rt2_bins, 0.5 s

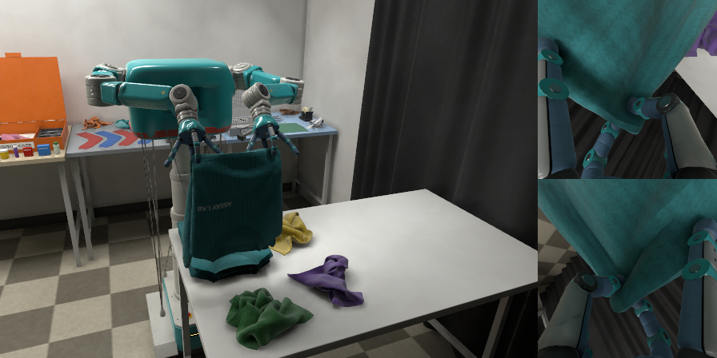R 696 -72 1229, 75 1 -66, 66 1 75, 3, tips 0 -10 120, 83 0 119, 0 6 118, -83 0 119. L 696 154 1227, 74 -1 -67, -67 1 -74, 3, tips 0 8 119, 85 0 118, 0 -8 119, -76 0 122. Base. Camera 1724 -277 1615, -85 35 -39, 37 93 3

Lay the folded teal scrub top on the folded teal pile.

0 141 132 104 128 123 128 255 128 128 128 128 128 128 128 128 128 128 128 128 141 131 104 128 122 128 255 128 128 128 128 128 128 128 128 128 128 128 128 128 128 128
